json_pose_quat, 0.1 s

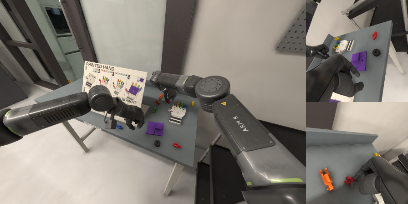R 691 -277 27, 12 1 -99, 9 -100 0, 0, tips 15 39 125, 16 57 126, 6 45 63, -10 42 56, -22 42 51. L 458 -27 70, 5 1 -100, -14 99 0, 5, tips 15 -32 125, 15 -62 126, 6 -44 74, -10 -40 66, -21 -40 60. Base. Head -14 32. Camera 143 -20 470, 76 -20 -62, -24 -97 3
{"right": {"position": [0.691, -0.277, 0.027], "rotation": [0.003, -0.997, -0.047, -0.060], "gripper": 0.000, "thumb": [0.015, 0.039, 0.125], "index": [0.016, 0.057, 0.126], "middle": [0.006, 0.045, 0.063], "ring": [-0.010, 0.042, 0.056], "little": [-0.022, 0.042, 0.051]}, "left": {"position": [0.458, -0.027, 0.070], "rotation": [0.026, -0.068, 0.997, 0.001], "gripper": 0.005, "thumb": [0.015, -0.032, 0.125], "index": [0.015, -0.062, 0.126], "middle": [0.006, -0.044, 0.074], "ring": [-0.010, -0.040, 0.066], "little": [-0.021, -0.040, 0.060]}, "base": [0.000, 0.000, 0.000], "head": [-0.240, 0.551]}

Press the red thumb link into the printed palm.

{"right": {"position": [0.691, -0.278, 0.027], "thumb": [0.015, 0.037, 0.125], "index": [0.016, 0.059, 0.126], "ring": [-0.011, 0.043, 0.056], "little": [-0.021, 0.041, 0.051]}, "left": {"position": [0.470, -0.077, 0.067], "rotation": [0.077, -0.037, 0.996, 0.003], "thumb": [0.016, -0.032, 0.125], "index": [0.015, -0.063, 0.126], "middle": [0.006, -0.043, 0.074]}}
